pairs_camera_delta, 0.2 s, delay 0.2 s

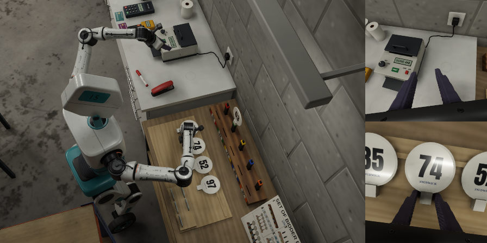R 18 159 2234, -4 48 88, 30 84 -44, 42. L -93 -433 2167, 44 5 89, 62 70 -35, 44. Base. Camera 2058, 4 -48 -88

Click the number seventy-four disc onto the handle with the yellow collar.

R: position x=+0 y=+0 z=+1 rotation rx=+0.1 ry=+0.1 rz=-0.1 grip=-40 | base forward=+0 left=+0 turn_left=+0.0
